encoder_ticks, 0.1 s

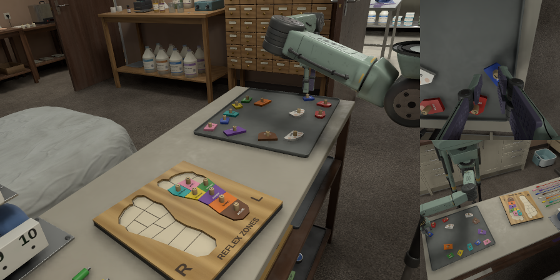R joints 12 107 96 86 72 86 -94, 550 -465 63, 0 1 -100, -4 -100 -1, 24. Torso joints 570. Base. Camera 313 778 503, 43 -77 -47, -89 -46 -7
2186,3263,3145,3026,2873,3023,975,24,570,0,0,2048

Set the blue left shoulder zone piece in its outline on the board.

2198,3256,3150,3015,2881,3013,976,24,570,0,0,2048
